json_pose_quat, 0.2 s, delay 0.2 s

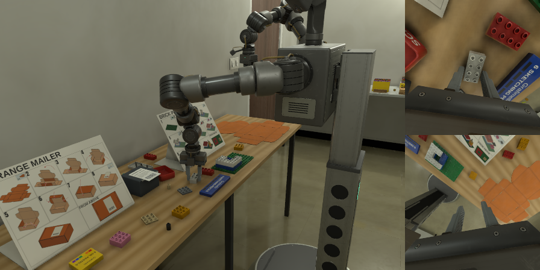R 419 -239 401, 0 0 -100, 79 -62 0, 39. L 463 241 19, 0 0 -100, -95 -32 0, 39. Base. Camera -220 1250 633, 50 -80 -32, -85 -52 -3
{"right": {"position": [0.419, -0.239, 0.401], "rotation": [0.001, -0.899, -0.437, 0.001], "gripper": 0.039}, "left": {"position": [0.463, 0.241, 0.019], "rotation": [0.001, 0.811, -0.585, -0.002], "gripper": 0.039}, "base": [0.000, 0.000, 0.000]}

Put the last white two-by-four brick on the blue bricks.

{"left": {"position": [0.463, 0.241, 0.020], "gripper": 0.000}}
